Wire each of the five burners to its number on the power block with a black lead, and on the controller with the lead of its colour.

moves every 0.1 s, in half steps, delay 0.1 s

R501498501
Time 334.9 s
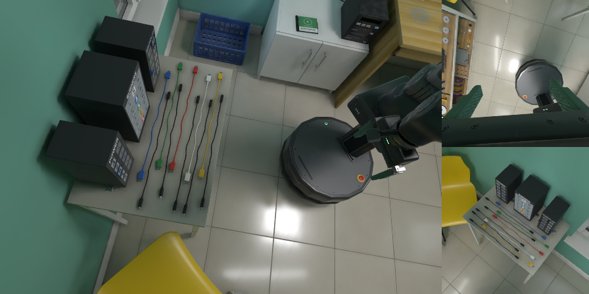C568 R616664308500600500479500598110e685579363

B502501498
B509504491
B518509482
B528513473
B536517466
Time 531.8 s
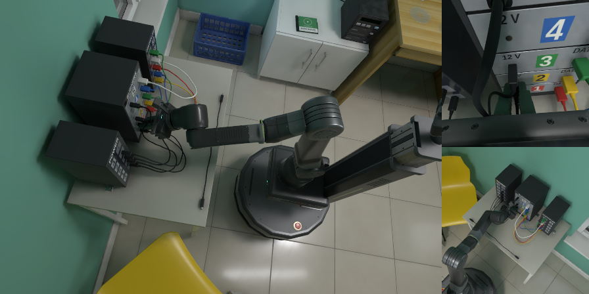C568 R455725351422561513516500599011e589664335

R503498500
R508496500
hold
hold
R504496501500500497510
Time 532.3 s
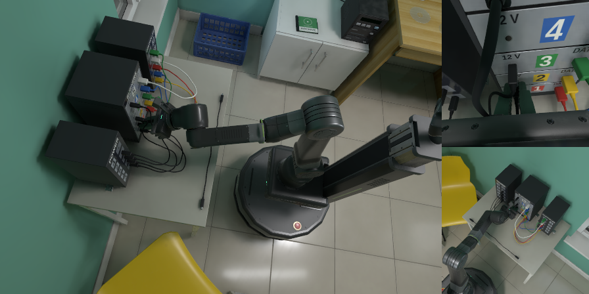C568 R455725351422561513516500599011e589664335

R501498501500500497509
hold
hold
hold
R504498498
R525492496
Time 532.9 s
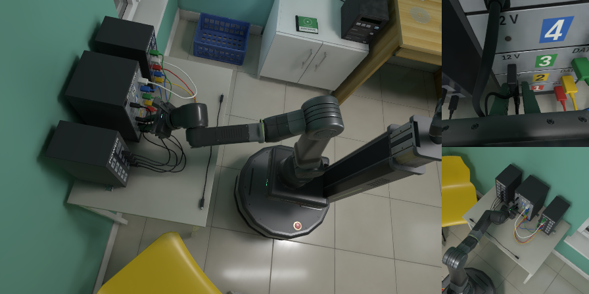C568 R455724351423562513516500599020e589664335

R551484492500500500504
R573478489500496500500
R583480487500490500500
R584488488500478500500
R579496488499468499500
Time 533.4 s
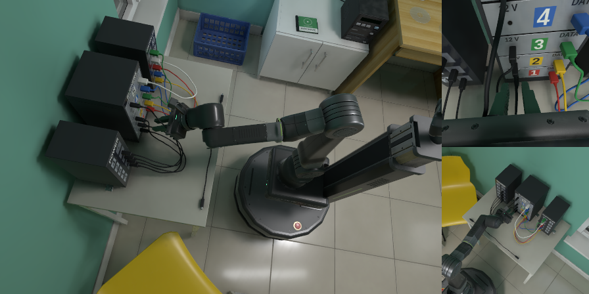C568 R472721348422562508510500599024e608660336

R576498488500464497500
R573498486501464499500
R570500480501462499500
R566500476500462497500
R558500466499462499500
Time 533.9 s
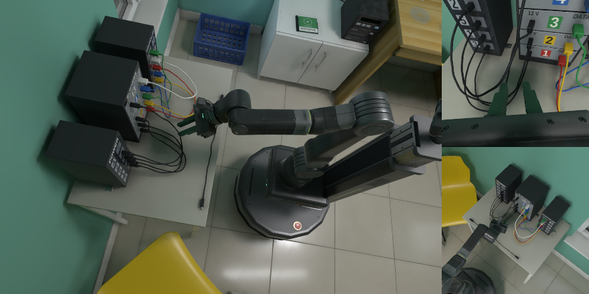C568 R492720344424563482477500597024e626659337

R552500458500462500500
R546502453501462499500
R542502446500462497500
R536502438500462497500
R531504434500462500500
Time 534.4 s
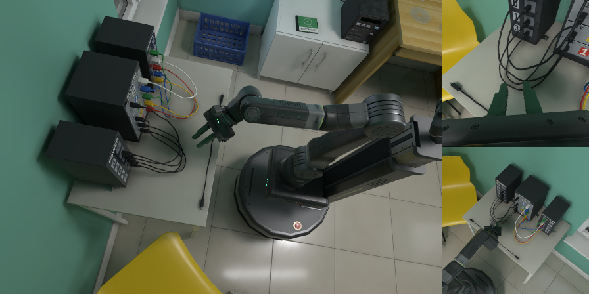C568 R505720331435563457445500583024e631659337

R531504431500462500500
R530504432501462499500
R526508434501464499500
R521514435499464499500
R516520438499462499500
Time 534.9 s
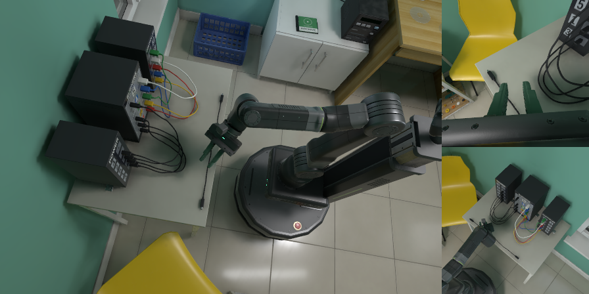C568 R513722313454564438419500559024e628659338

R509526443500462500500
R503536446500462500500
R498542449501464499500
R492546452500464500500
R491546459500468500500
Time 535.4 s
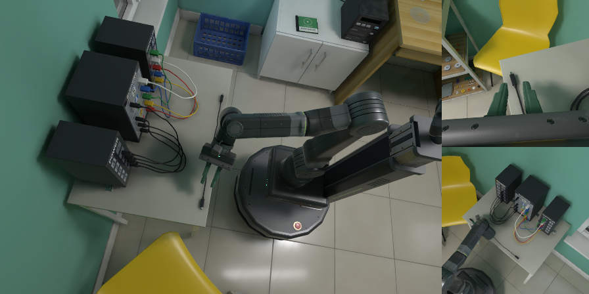C568 R514731298479564426404500528024e611659337

R492536471500476500500
R496522480500484500500
R498510490500492500500
hold
hold
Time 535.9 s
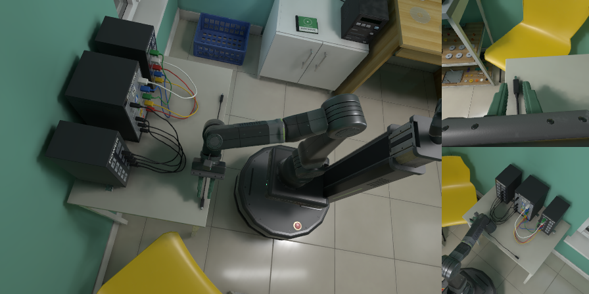C568 R512739291492564424401500511024e602661335

hold
R501510490
R501522479
R501528482
R500526492
R500520497
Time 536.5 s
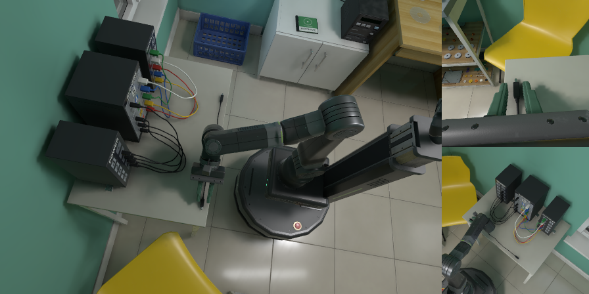C568 R512743288491564424401500511024e600661334

R501512499
hold
hold
R501498501500500500476
hold
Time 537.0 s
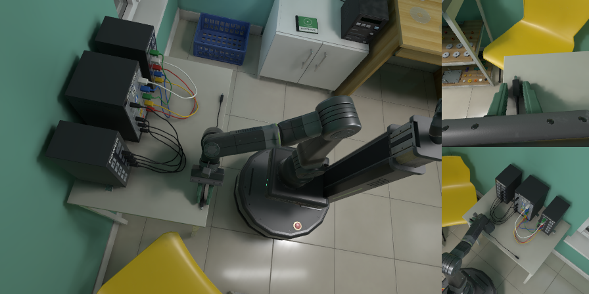C568 R512746288491564424401500511024e599661334

hold
hold
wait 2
R500478500500508500500
R497454503500514500500
R492436512500522500500
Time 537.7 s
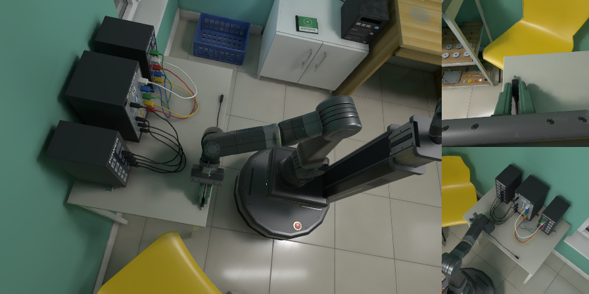C568 R512743288489564424401500515011e603661335

R481430521500530500500
R474428528499536501500
R470430532499536501500
R470430535500536500500
R469432537500536500500
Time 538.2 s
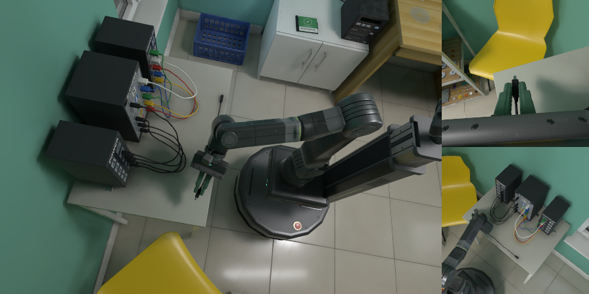C568 R505724295467564431410500543011e616659336

R469430537500536500500
R469432537500538500500
R469434534501538501500
R466438534501536501500
R459446533500536500500
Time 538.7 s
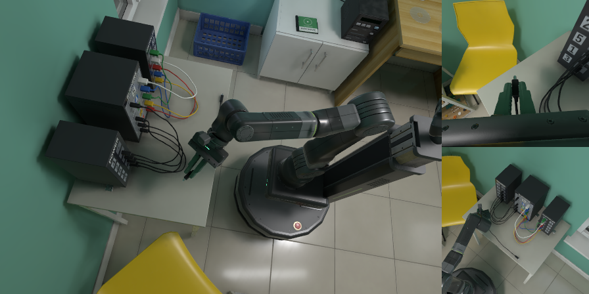C568 R497706304445565447430500571011e622659337

R452454529499536501500
R443464524499536501500
R436474522500536500500
R427486520500538500500
R420494516500538500500
